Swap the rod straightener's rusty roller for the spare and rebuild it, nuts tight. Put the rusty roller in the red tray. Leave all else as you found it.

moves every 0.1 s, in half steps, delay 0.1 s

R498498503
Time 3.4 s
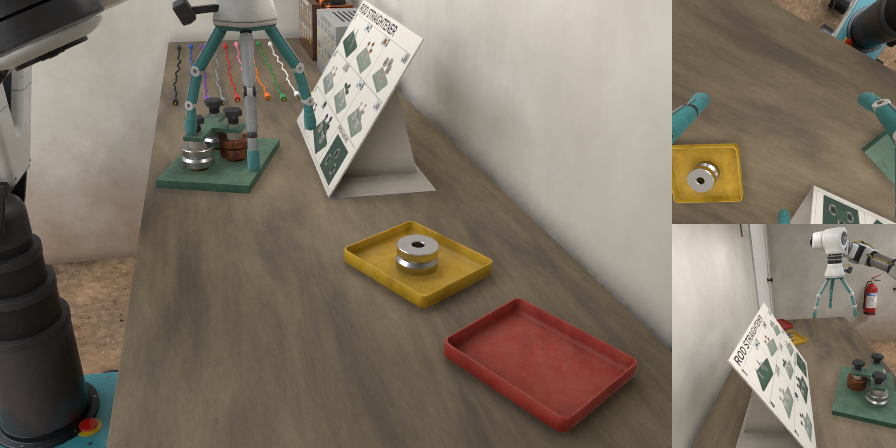C527 R471571455500600500487500599175t500404700i583548700m417548700e440513374

R498494503t500506500i495497500m505497500
R498490503t500512500i490494500m510494500
R497486501t500512500i490494500m510494500
R497484501t500511500i491495500m509495500
R497486501t500511500i490495500m510495500
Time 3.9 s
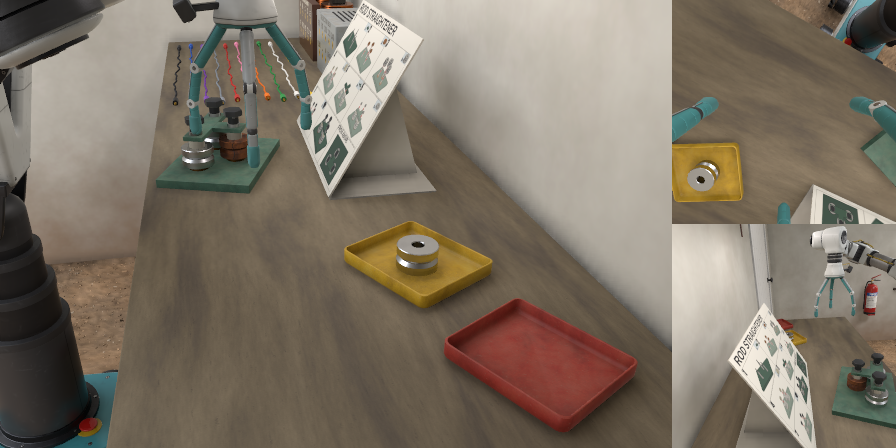C527 R471570455500600500487500599157t500415700i574542700m426542700e440513374

Rt500511500i490495500m510495500
Rt500511500i491495500m509495500
Rt500511500i491494500m509494500
Rt500511500i491494500m509494500
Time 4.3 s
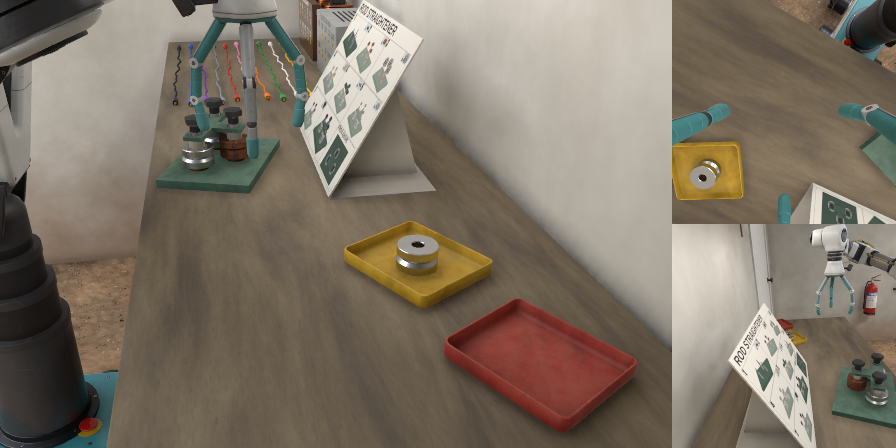C527 R471569455500600500487500599131t500429700i562536700m438536700e440512374

Rt500511500i490494500m510494500
Rt500511500i490495500m510494500
Rt500511500i490494500m510494500
R495496504t500511500i490494500m510494500
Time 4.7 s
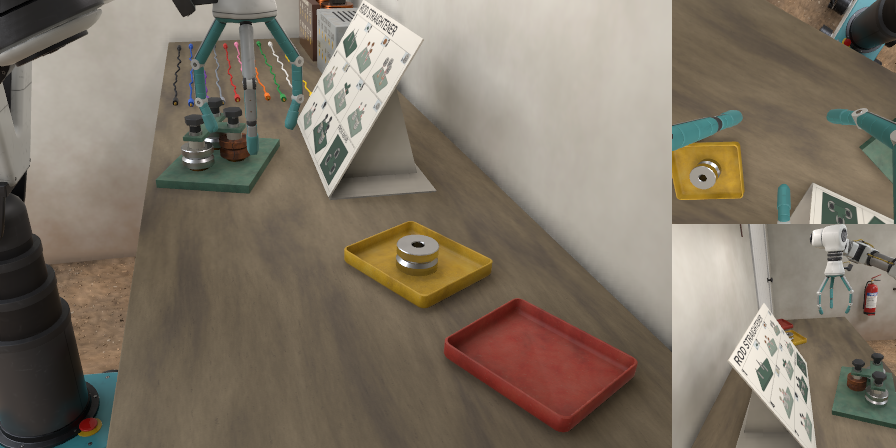C527 R471569455500600500487500599102t500443700i550529700m450529700e440512374

Rt500512500i490494500m510494500
Rt500512500i490494500m510494500
Rt500512500i490494500m511494500
R498496503t500512500i489494500m511494500
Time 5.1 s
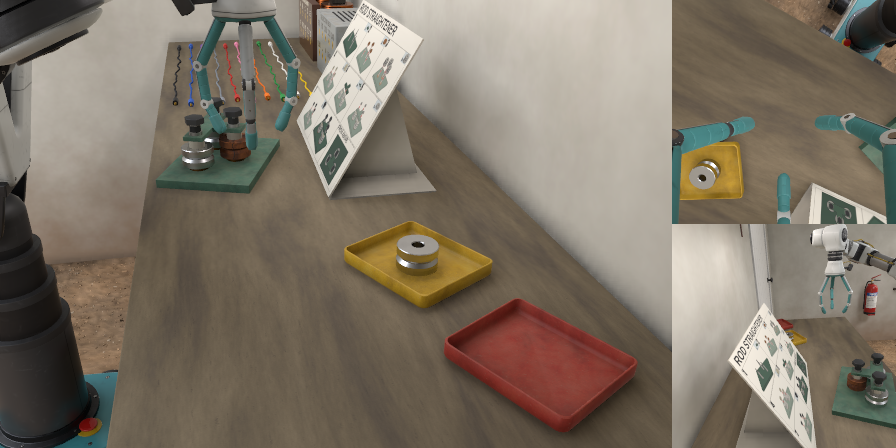C527 R471569455500600500487500599073t500459700i538522700m462521700e440512374

Rt500506500i490494500m510494500
Rt500506500i495497500m505497500
Rt500503499i498499499m502499499
Rt500511498i489494497m511494497 B499499501
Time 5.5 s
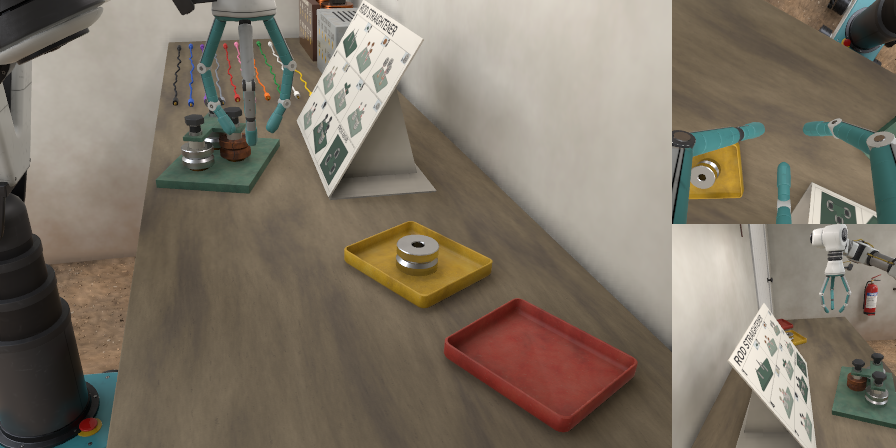C527 R471568456500600500487500599047t500470700i526515700m474515700e440512374

Rt500501500i498499500m501500500 B495495509
B488488523
Rt500495501 B480480539
Rm498501500 B473472552
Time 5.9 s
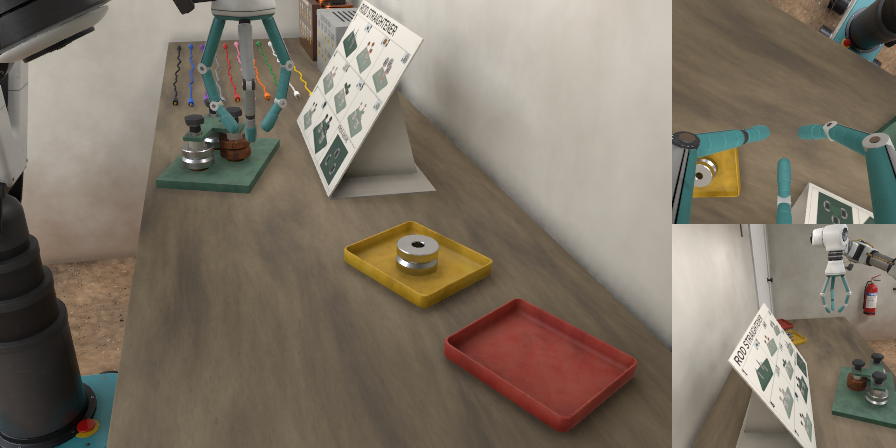C527 R470568457500600500484500599040t500474699i522513699m477513699e441512374

B467465564
B464460572
B462458576
B462459577
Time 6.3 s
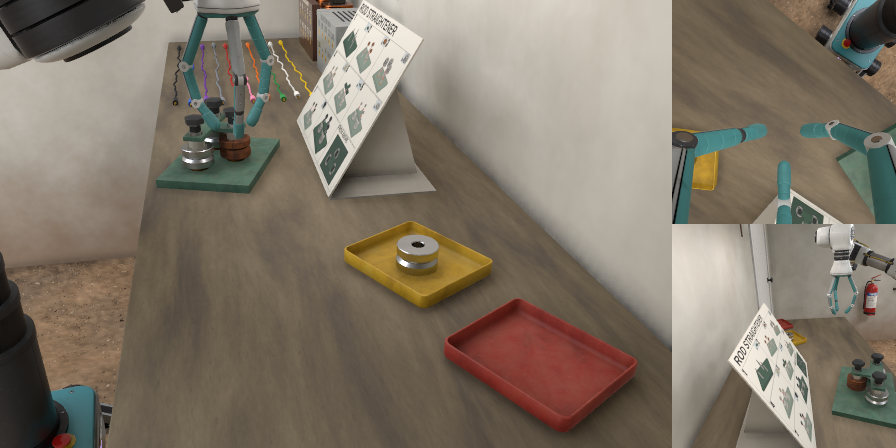C527 R463568462500600500465500594043t500472700i524514700m475514699e452512375

B463461574
B466465567
B471470557
B478477545
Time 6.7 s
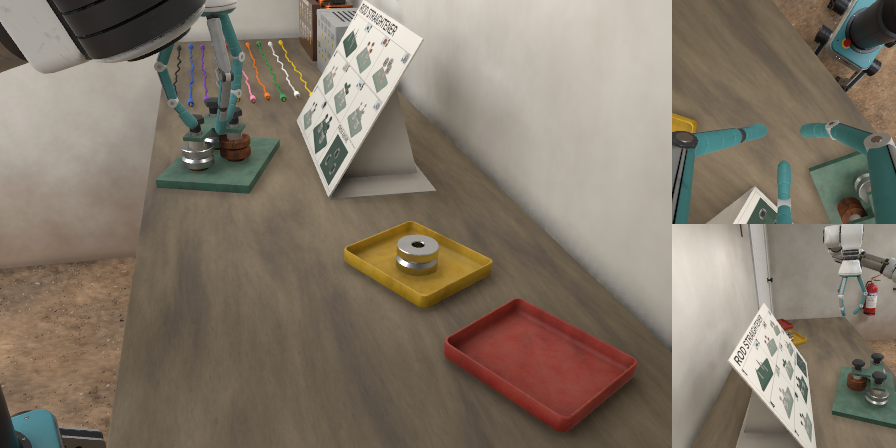C527 R455568465500600500447500585043t500472700i524514700m475514699e461512379

B485485530
B493493514
hold
hold
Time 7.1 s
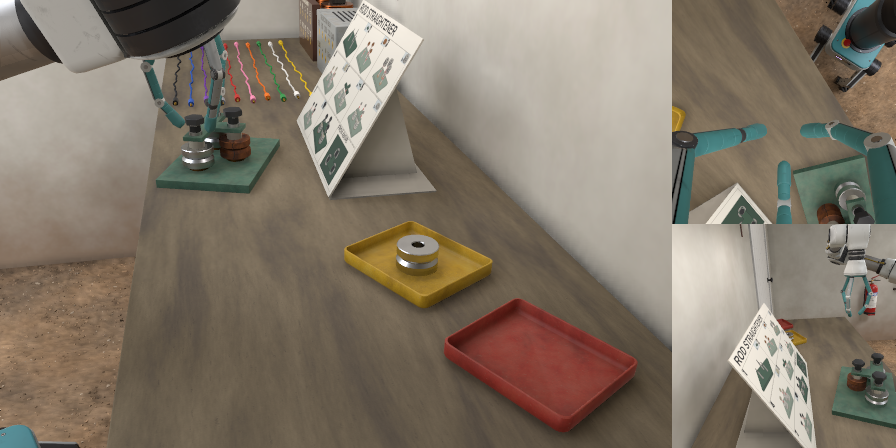C527 R452569467500600500441500580043t500472700i524514700m475514699e463512382

hold
R496498497
hold
hold
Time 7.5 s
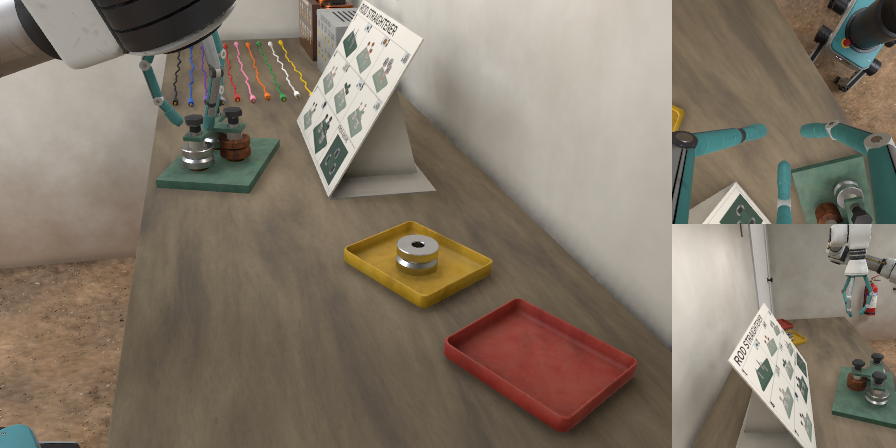C527 R451568468500600500441500581043t500472700i524514700m475514699e463512382

hold
hold
hold
R491502522500498500500
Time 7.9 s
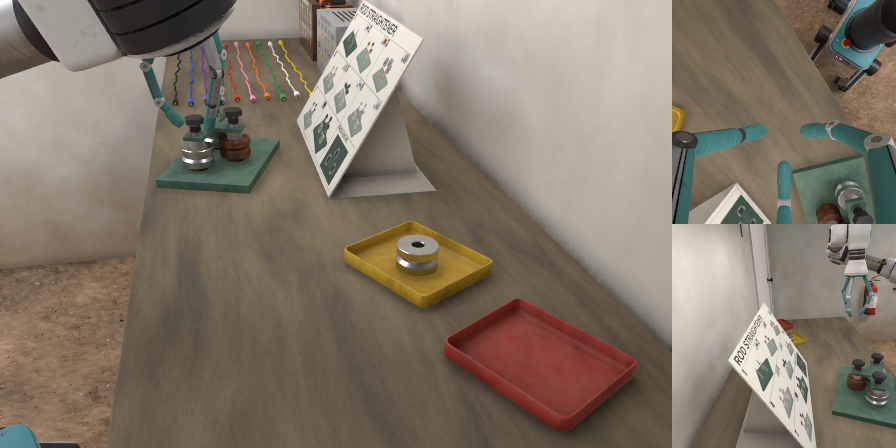C527 R452568467500600500441500581043t500472700i524514700m475514699e463512381

R485506549500494500500
R473512588499490498500
R468516616499486498500
R461518633500484500500
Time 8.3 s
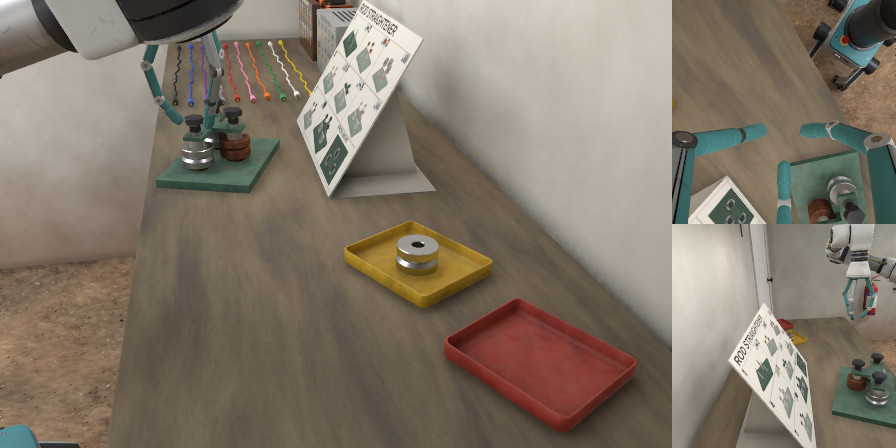C527 R449570478500600499437501578043t500472700i524514700m475514699e466509393

R458518637500482500500e507486631
R459518638502482499500e500490631
R460520636502482499500e491492631
R461520637502482499500
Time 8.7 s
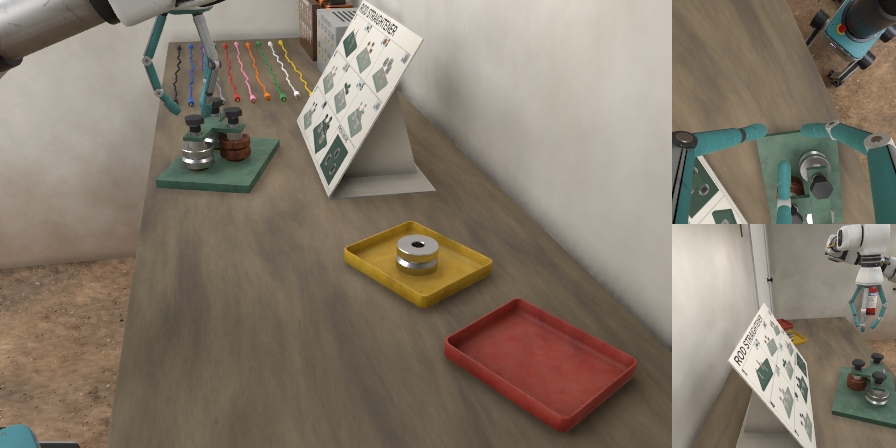C527 R443573499500600499430501572043t500472700i524514700m475514699e466507411

R462520632502484499500
R467516614502486499500
R472512589502490499500
R482506552503492501500
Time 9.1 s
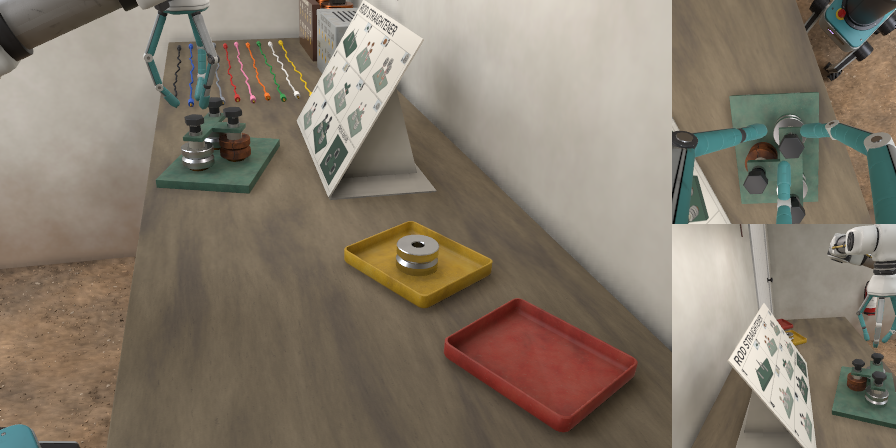C527 R437577522500600499423501564043t500472700i524514700m475514699e462507437

hold
hold
R497498499502500499500
hold
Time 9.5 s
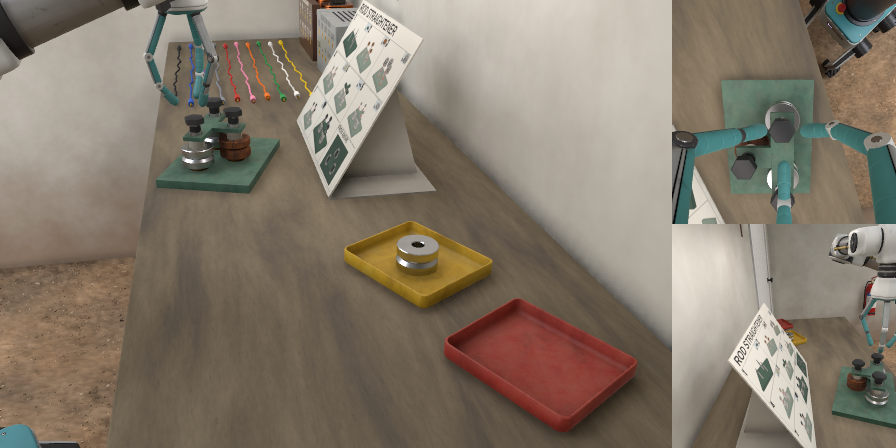C527 R437578525500600500422500563043t500472700i524514700m475514699e462508440

hold
R500508500
R499520498500498500500
R501538497500496500500
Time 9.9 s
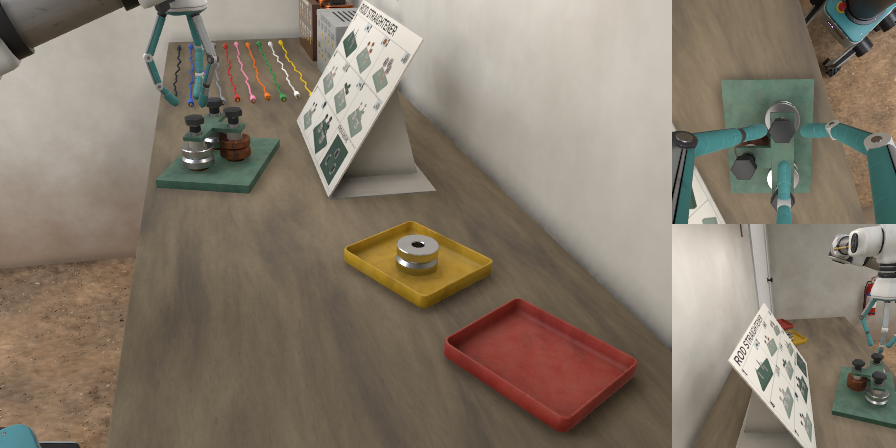C527 R437579525500600500422500563043t500472700i524514700m475514699e462509439

R501548497
R499544498
R497530499t500503500i497499500m502499500
R496514502501498497500t500505500i495497500m507496500
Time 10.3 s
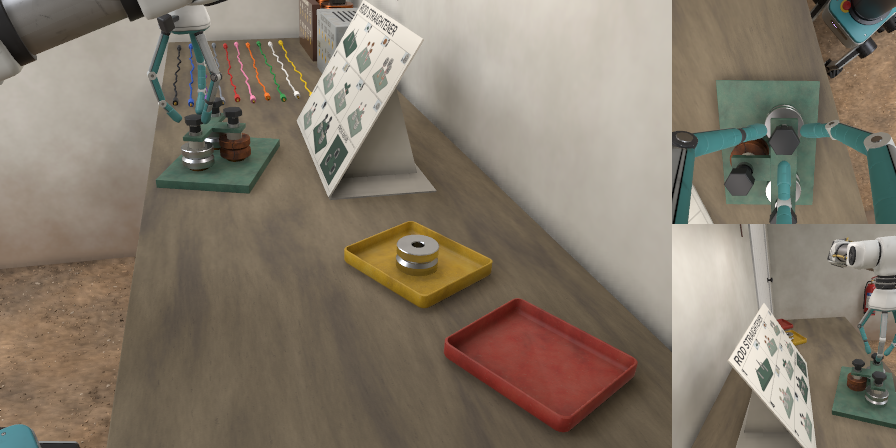C527 R437586524500600500421500562043t500472700i524514700m475514699e463512439

R496504500499496498500t500505500m508495500
R496500502500496500500t500505500i496497500m504498500
R497498499500488500500t500501500i499499500
R497498499500452500500t500511496i486492495m513493495
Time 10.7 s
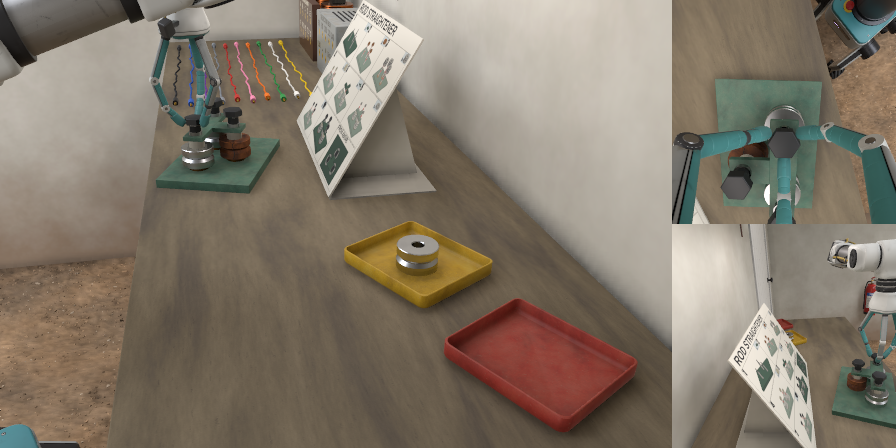C527 R437587524500600500420500559030t500478700i519511700m482511699e464513440

R497498499500406500500t500521492i473484488m526485489
R496498502500374500500t500517494i477486490m522487491
R498498501500360500500t500519494i474484489m527486489e506520499
R496496502500356500500t500522492i471481486m531484486
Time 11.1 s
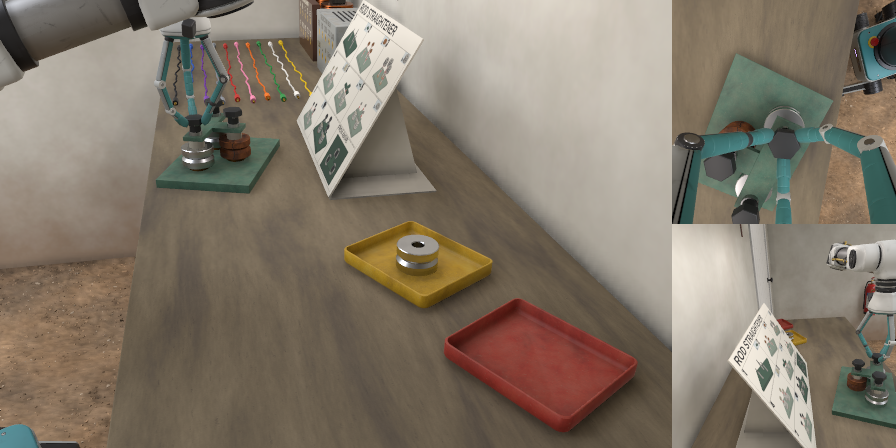C527 R437587524500600500401500513025t500481698i516510699m483509698e464515440

R496496502499354498500t500524491i468480485m533482485
R496498502499354498500t500525491i468479484m534482484
R498496501500356500500i467479484
R497496499500356500500i466479483m534481483
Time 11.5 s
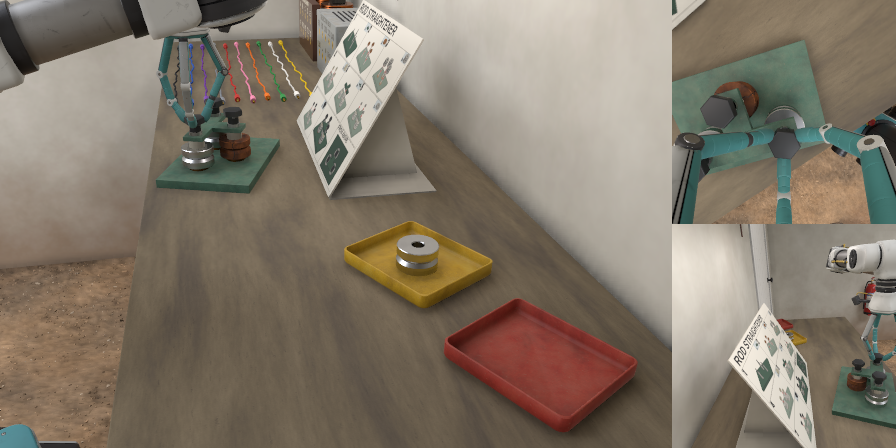C527 R437587524500600500424500435024t500482698i516510699m484509698e465518440

R497496499500356500500
R497496499500354500500t500526491i466478483m536481483
R498496501499354498500e503512501
R498496501500354500500t500527490i465478482m537481482
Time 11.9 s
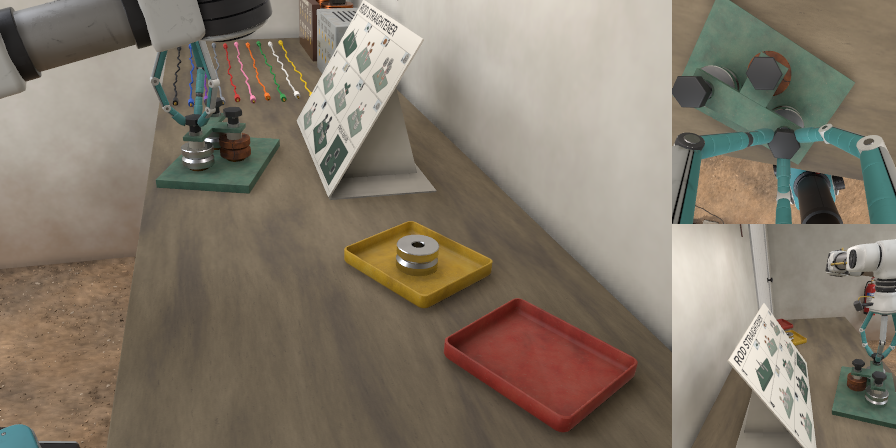C527 R437587524500600500508500400024t500482698i516510699m484509698e466522441

R498496501500356500500
R498498501500356500500t500529489i463476480m539480480
R498496501500356500500m540480480
R497496499500354500500
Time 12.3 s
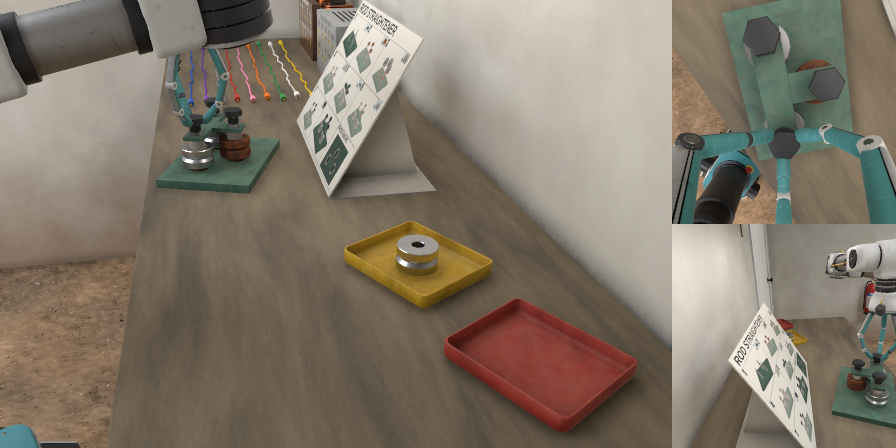C527 R437587524500600500579500439024t500482698i516510698m484509698e466525441

R498496501500354500500
R498496501500356500500e502508499
R498496501500356500500
R498496501500356500500
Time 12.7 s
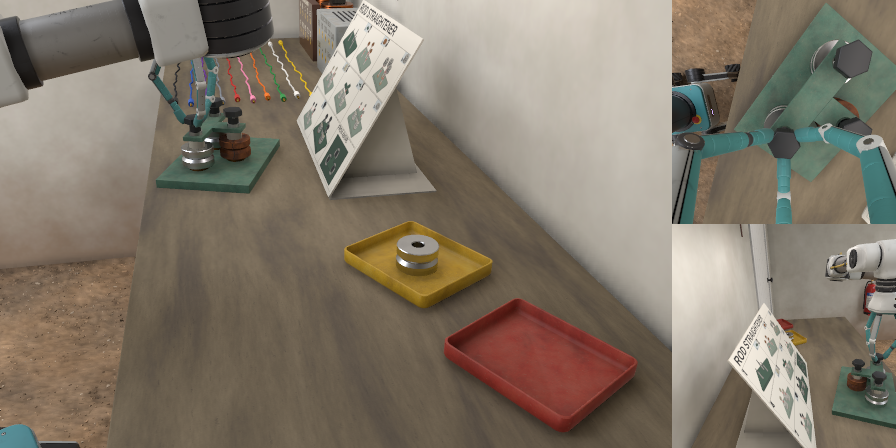C527 R437587524500600500598500518024t500482698i516509698m484509698e466526442

R498496501500354500500
R498496501500354500500
R496496502500358500500
R496496502500372500500t500528489m538480481
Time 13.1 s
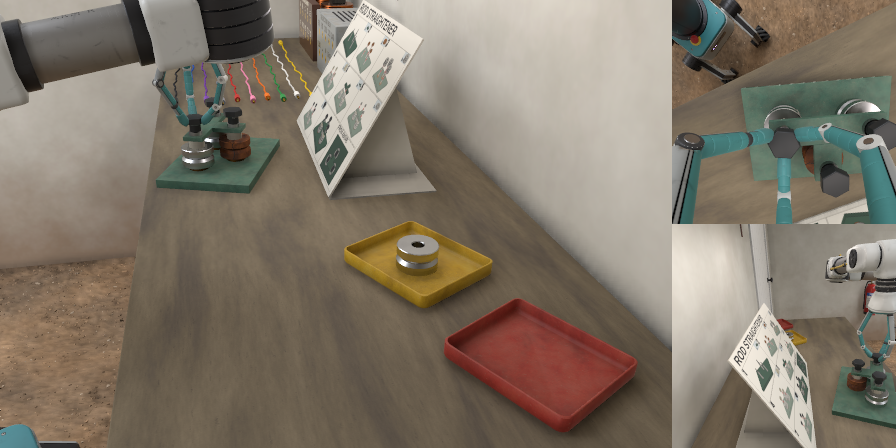C527 R437587524500600500552500585024t500482698i516509699m485509698e467529442

R496496502500394500500t500522492i471483487m529485487
R496496502500432500500t500507498i490494497m510495497
Rt500499500i501500500m499500500
Rt500499500i501500500m499501500
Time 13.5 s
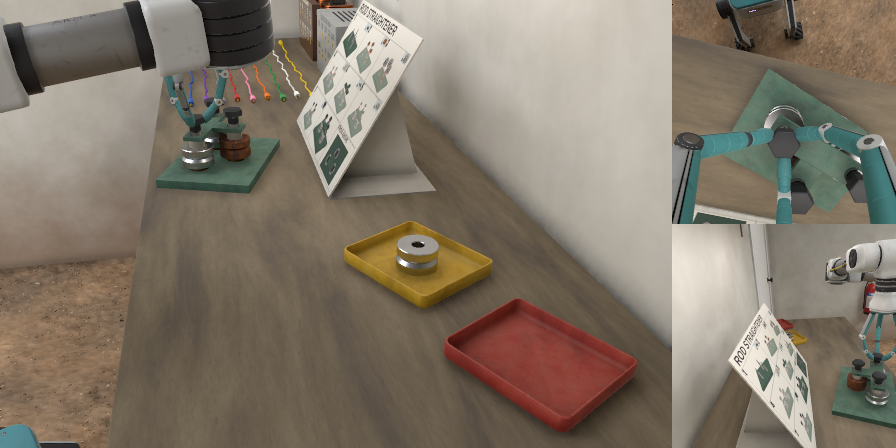C527 R437587524500600500509500600026t500481698i517510699m484509699e467530442

Rt500499500i502501500m499501500
R497498499t500499500m499501500
Rt500495500i505503500m495503500
Rt500493500i505503500m495504500
Rt500495501m495503500
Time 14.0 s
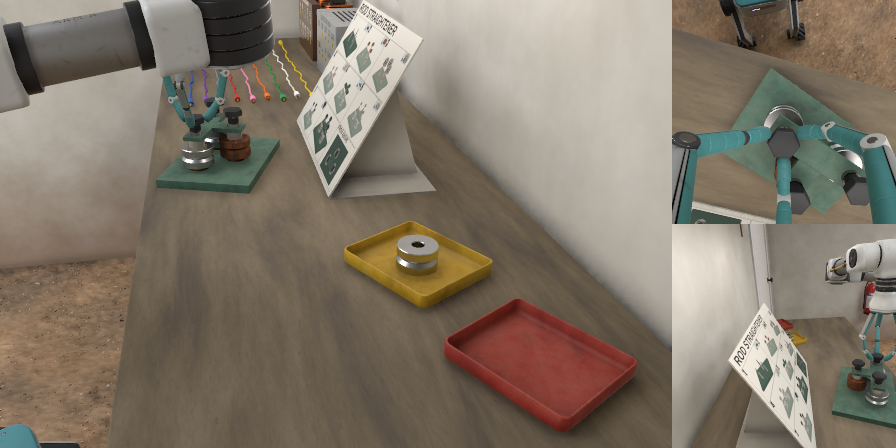C527 R437587524500600500507500600038t500474698i522513699m478513699e467530442

hold
R496498500499526498500i501501500
R496498502500570500500e499488498
R496498502500612500500
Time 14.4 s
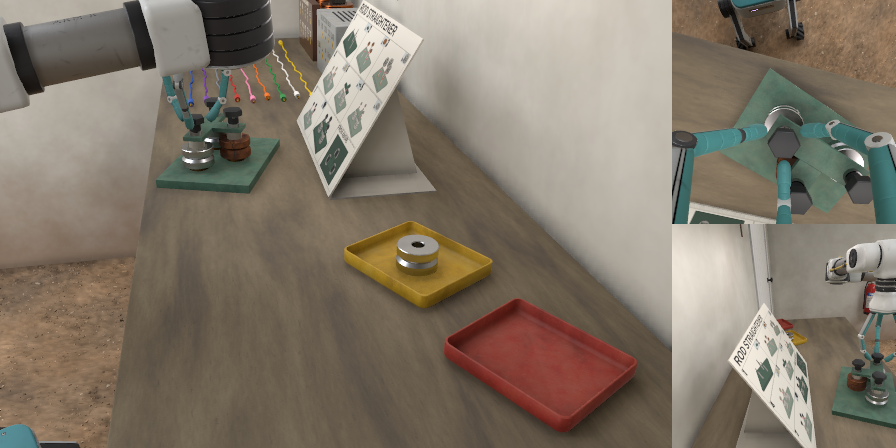C527 R437587524500600500513500599043t500472699i524514699m476514699e467530442

R498498501502636499500
R497498499500642500500
R497498499500644500500
R497498499500644500500
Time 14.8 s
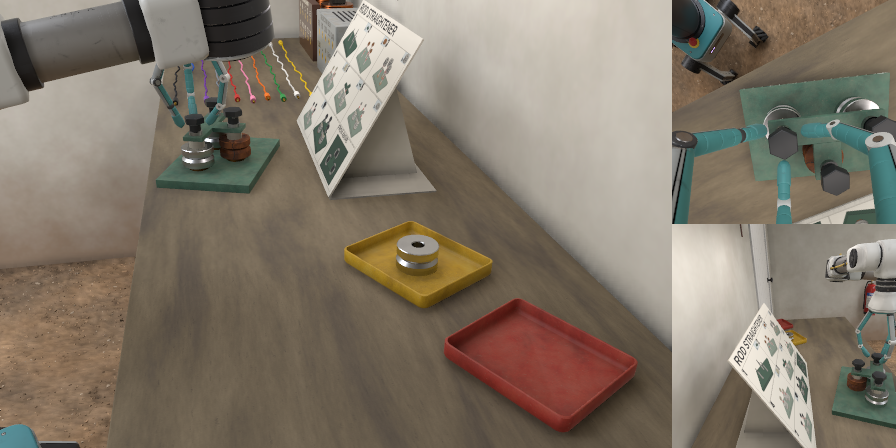C527 R437587524500600500584500555043t500472699i524514699m476514699e466527442

R497498499502646499500
R496498500502646499500
R496498500500644500500
R496498502500644500500e498484496
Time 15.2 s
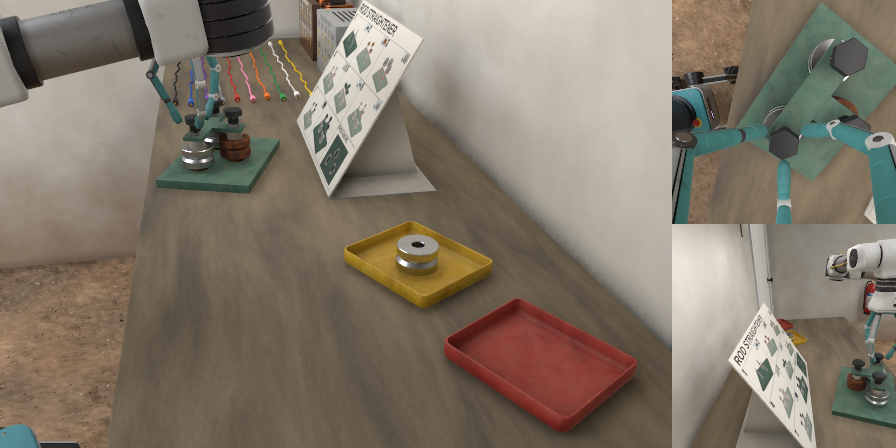C527 R437587524500600500597500474043t500472699i524514699m476514699e466526441

R498498501500644500500
R498496501500646500500
R497498499500644500500
R498498501500644500500
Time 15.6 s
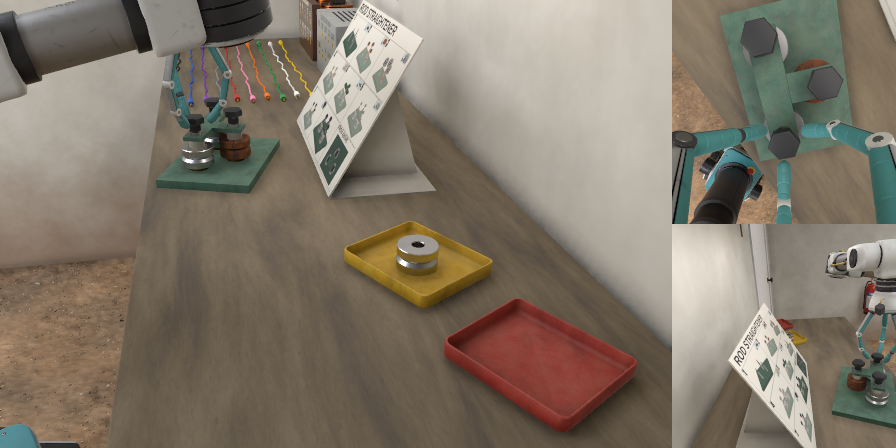C527 R437587524500600500554500416043t500472699i524514699m476514699e466523441

R497498499500644500500
R496498500502646499500e497480495
R496498500502646499500
R496498502500644500500
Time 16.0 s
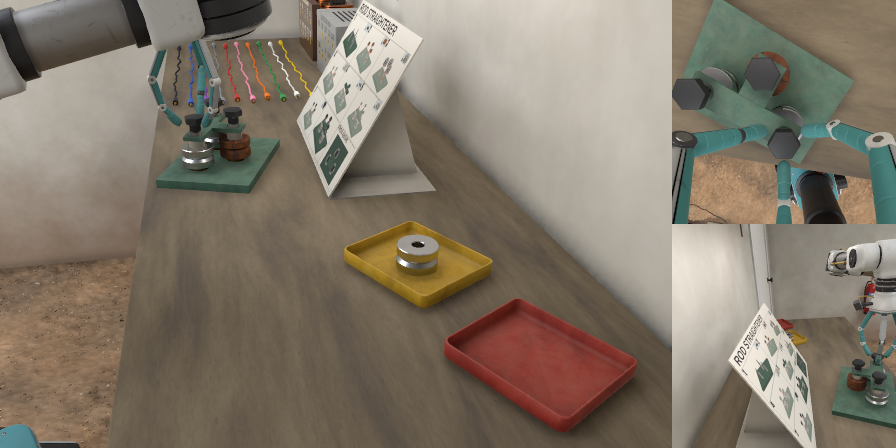C527 R437587524500600500474500403043t500472699i524514699m476514699e466521440

R498498501500644500500
R498498501500644500500
R497498499500646500500
R496496500500644500500
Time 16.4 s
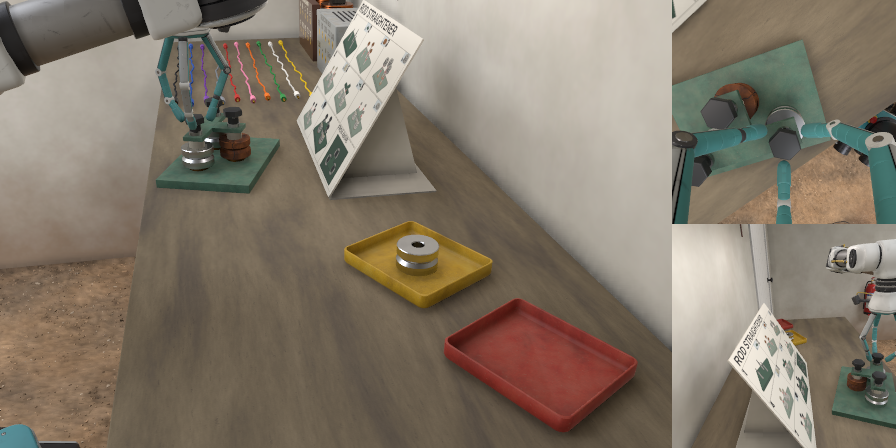C527 R437587524500600500411500454043t500472699i524514699m476514699e465518440

R496498500500644500500e495480498
R498498501500636500500
R498498501500620500500
R497498499500588500500t500504500i496497500m504498500
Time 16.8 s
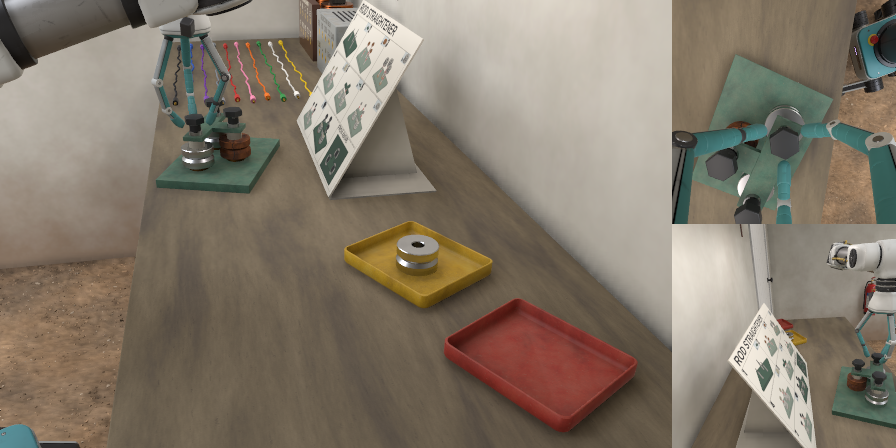C527 R437587524500600500409500541043t500472699i524514699m476514699e464513440

R498498501500550500500i492495500m508495500
Rt500504500i496498500m503498500
R496498500500504500500t500504500i496498500m503498500
R496498500500474500500t500504500i500501500m502499500
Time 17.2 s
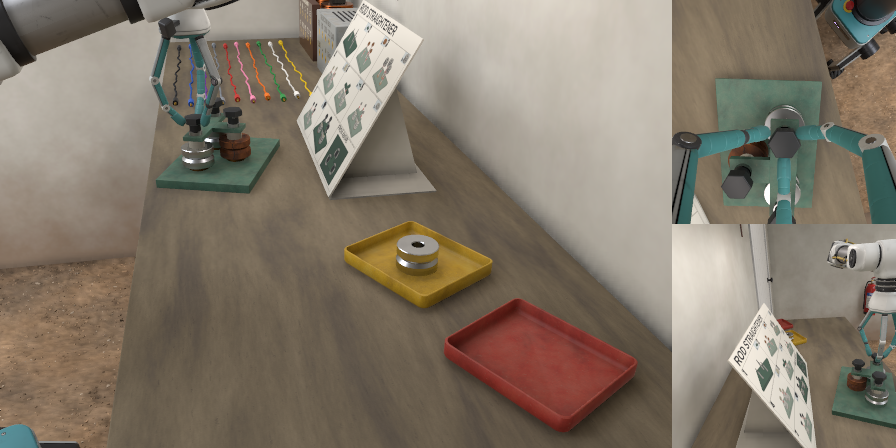C527 R437587524500600500420500560032t500476699i519511699m481511699e464513440

R497498499500428500500t500504500
R498498501500386500500t500509497i487492496m512493496
R498498501500364500500t500519493i474484490m525486490e505518502
R496498502500358500500t500521492i472483488m529485488
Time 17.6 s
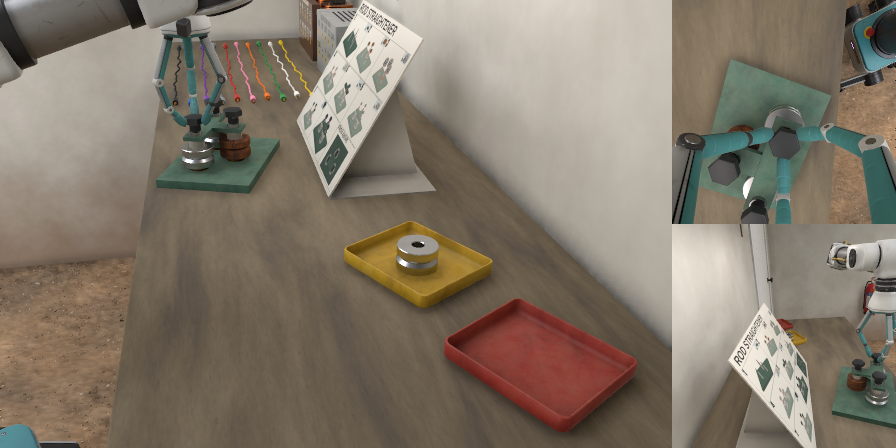C527 R437587524500600500401500513026t500481698i517510699m483509699e464515440

R496496500499356498500t500522491i470482486m530484486
R496496500499354498500t500521493i471483487m529485488
R496496500499354498500t500520493i472483487
R496496500500354500500
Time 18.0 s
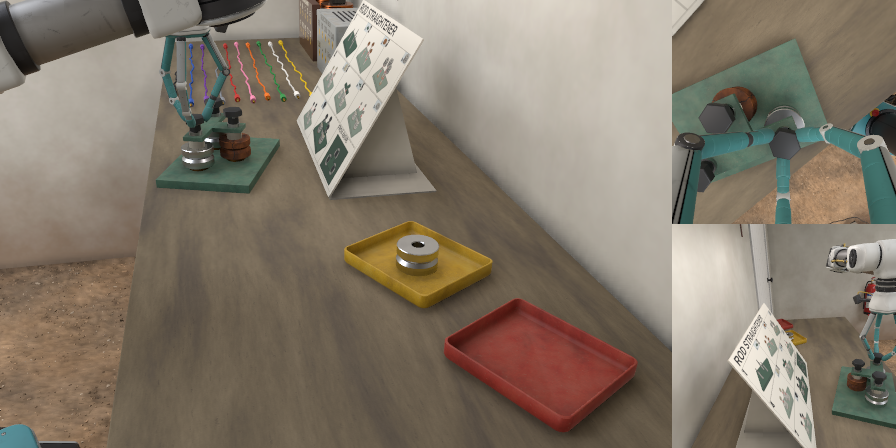C527 R437587524500600500424500435025t500482698i516510699m483509699e465518440

R497496499500356500500
R497496499500356500500
R497496499500356500500t500519494i472483488m528486488e503512501
R497496499500354500500
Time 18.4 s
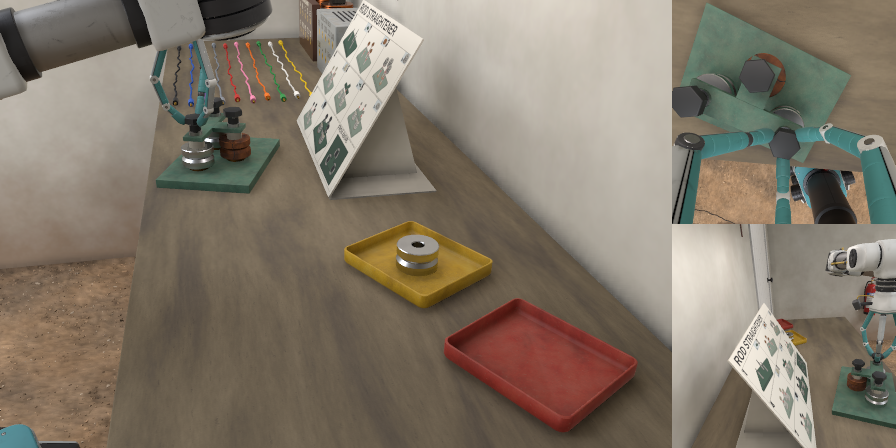C527 R437587524500600500487500401025t500481698i516510699m483509699e466521441

R497496499500354500500m529487488
R497498499500356500500t500519493i473484488
R498496501500356500500
R498496501500356500500m528487488
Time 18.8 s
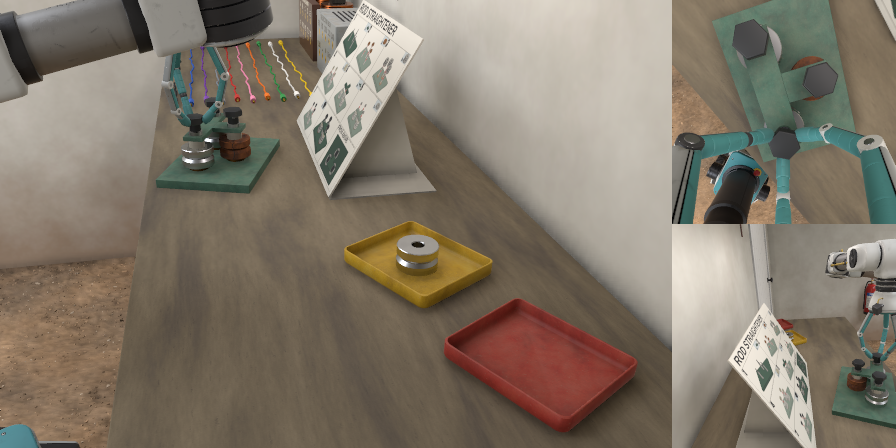C527 R437587524500600500565500424025t500481698i517510699m483509699e466523441

R498496501500354500500
R498496501500354500500t500521493i471483487m531486487
R498496501500354500500t500525491i466480484m535483484e502510499
R498496501500356500500t500528489i462478481m539481481
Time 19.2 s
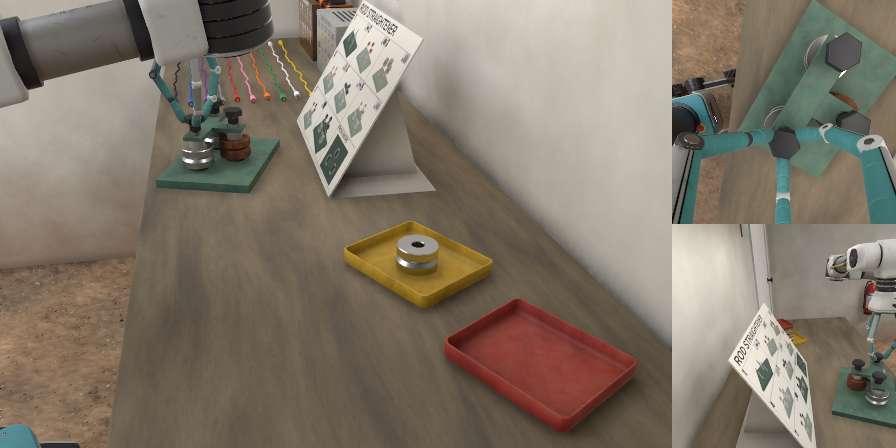C527 R437587524500600500600500498025t500481698i516510699m483509699e466526442

R498496501500356500500t500529488i461477479m541480479
R498496501500356500500i462478480m540481480
R498496501500356500500t500528489m539481480
R498496501500364500500
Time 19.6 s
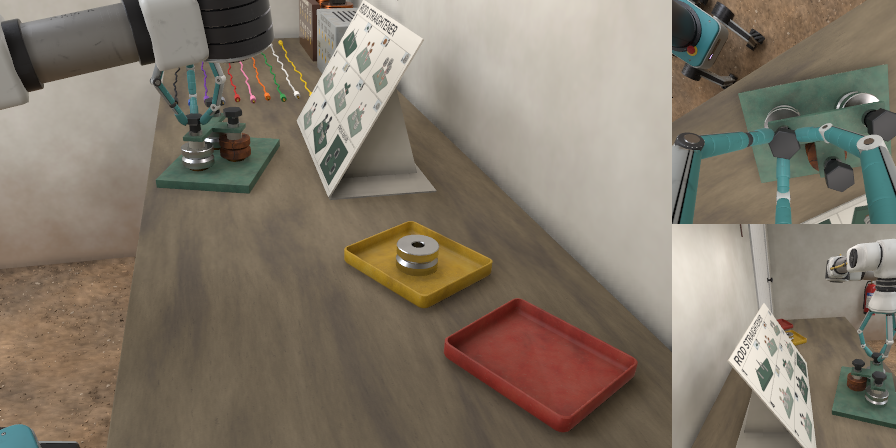C527 R437587524500600500569500572025t500482698i516510699m484509698e467528442

R496496502500380500500
R496496502500412500500t500515495i479488492m521490492
Rt500500499i500500501m500500501
Rt500499500i501500500m499500500
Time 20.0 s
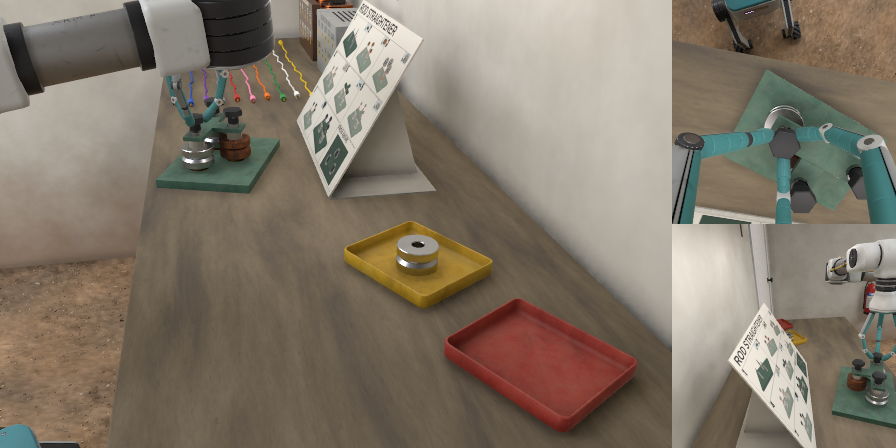C527 R437587524500600500509500600026t500481698i517510699m483509699e467530442

Rt500499500i501501500m499501500
Rt500499500i501501499m499501499
Rt500498500i502501500m499502500
Rt500494500i505503500m495504500
Rt500494501
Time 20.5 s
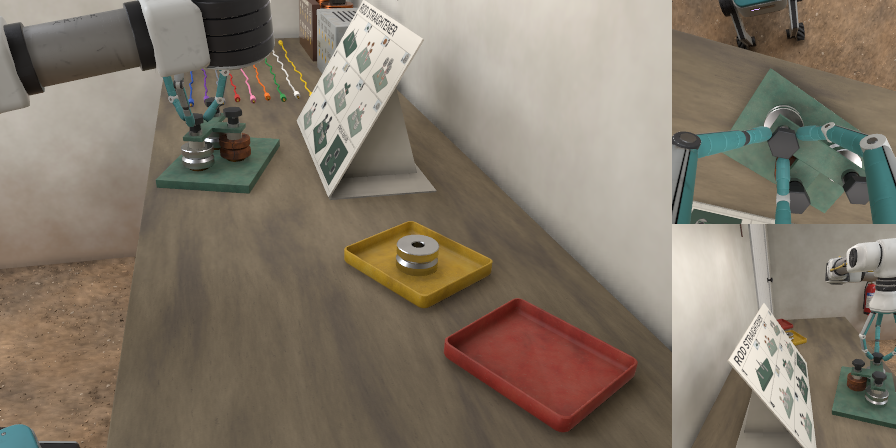C527 R437587524500600500507500600034t500476698i520512699m480511699e467530442

Rt500496501i504502500
R497498499499508498500
R498498501500546500500e500490496
R498498501500590500500
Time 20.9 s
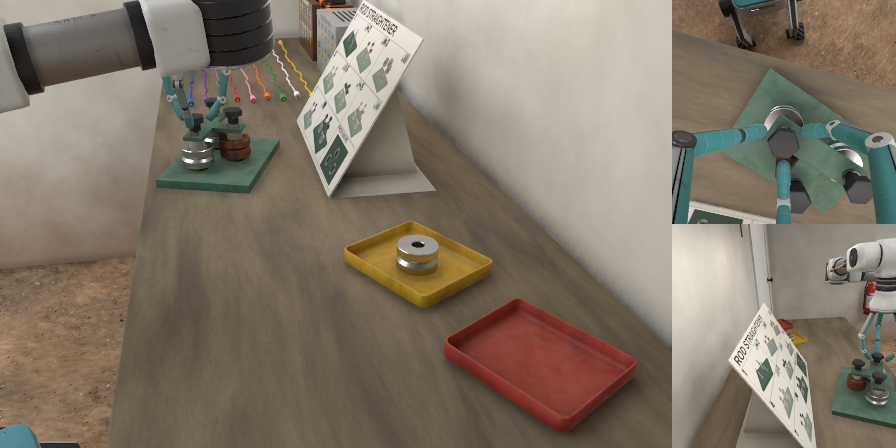C527 R437587524500600500514500599043t500472699i524514699m476513699e467529442

R498498501500626500500
R497500499500640500500
R496498500500644500500
R496498500502644499500
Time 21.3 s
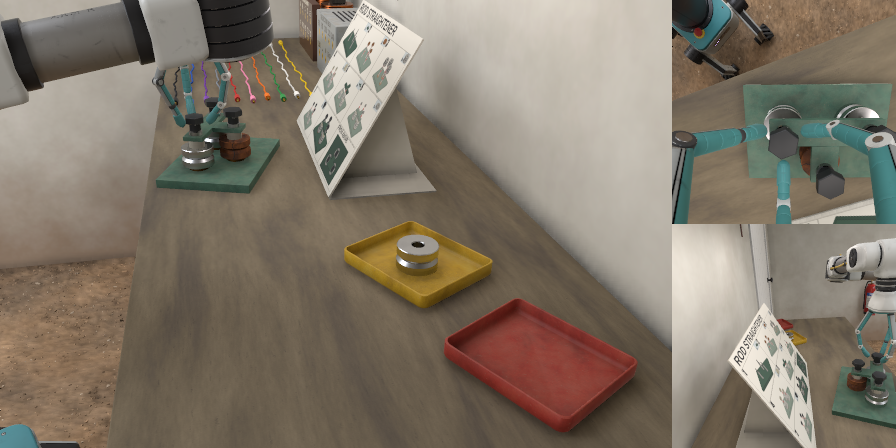C527 R437587524500600500571500571043t500472699i524514699m476513699e466528442

R497498499502644499500
R497498499500646500500
R498498501500646500500e500488496
R496498502500646500500
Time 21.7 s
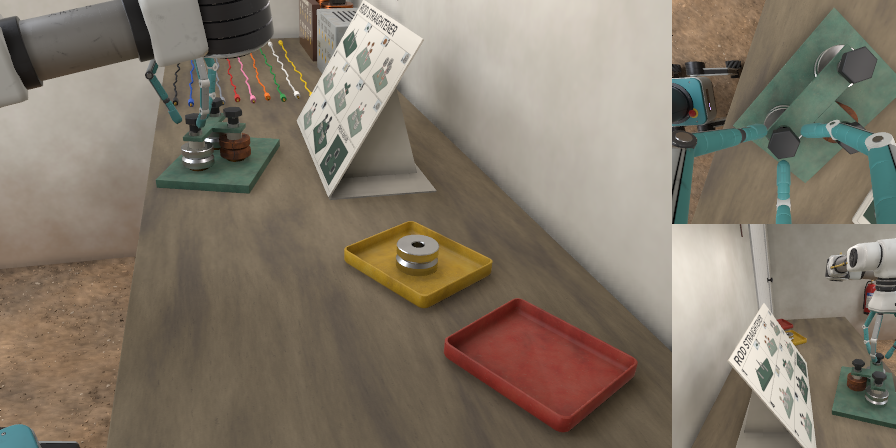C527 R437587524500600500600500495043t500472699i524514699m476513699e466526441

R496498502500644500500
R496496500500644500500
R497498499502644499500
R497498499502644499500e499486494
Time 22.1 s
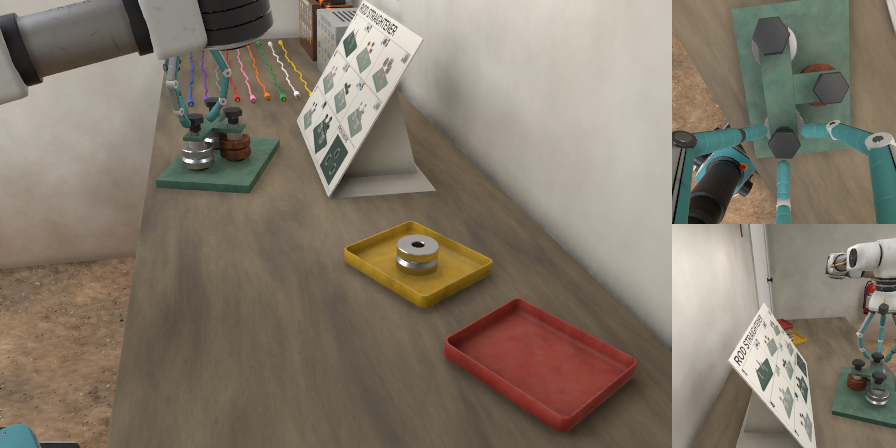C527 R437587524500600500554500416043t500472699i524514699m476513699e466524441

R497498499500644500500
R498496501500644500500
R498498501500646500500
R498500501500646500500e496482497
